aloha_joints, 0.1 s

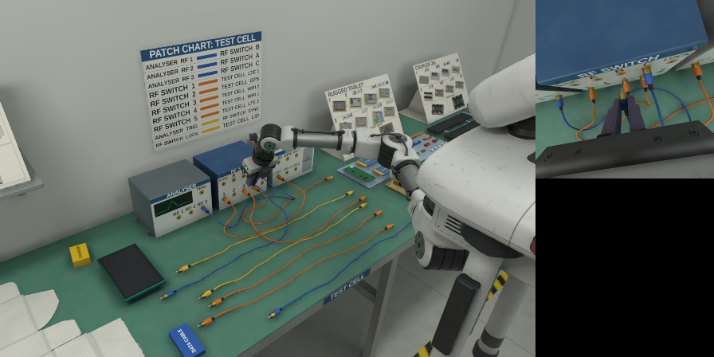R joints 40 97 -90 87 78 -73 50, 902 36 912, 43 0 -90, 1 -100 0, 13. Torso joints 583. Base. Camera -65 755 1666, 66 -54 -52, -62 -78 2
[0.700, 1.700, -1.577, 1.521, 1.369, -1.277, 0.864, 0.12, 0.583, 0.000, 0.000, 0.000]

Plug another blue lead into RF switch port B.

[0.679, 1.693, -1.573, 1.463, 1.373, -1.275, 0.826, 0.00, 0.583, 0.000, 0.000, 0.000]
